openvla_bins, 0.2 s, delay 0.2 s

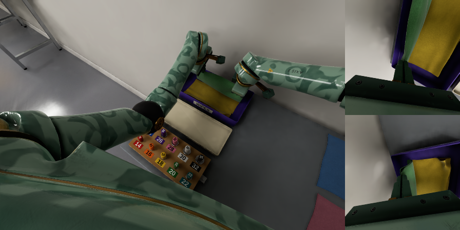R 293 -114 617, 32 9 94, -51 86 9, 2. L 140 -211 679, 31 10 95, -51 85 8, 2. Base. Camera 578, 0 -52 -86

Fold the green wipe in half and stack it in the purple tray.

123 136 129 123 126 129 0 123 136 130 124 125 130 0 128 128 128
